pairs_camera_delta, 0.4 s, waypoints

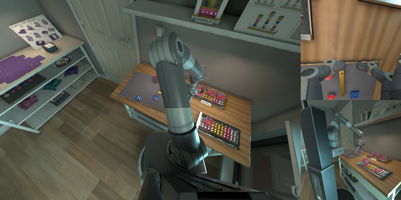R 294 -13 866, -4 60 80, -41 72 -56, 24, tips 0 -25 158, 30 123 159, 0 22 160, -30 125 157. Camera 825, 0 -53 -85

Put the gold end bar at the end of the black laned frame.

position x=-120 y=-57 z=+54 rotation rx=+2.1 ry=-0.4 rz=-1.9 grip=+1 thumb thumb_x=+0 thumb_y=+0 thumb_z=+0 index index_x=+0 index_y=+2 index_z=-2 middle middle_x=+0 middle_y=+0 middle_z=+0 ring ring_x=+0 ring_y=-1 ring_z=+1
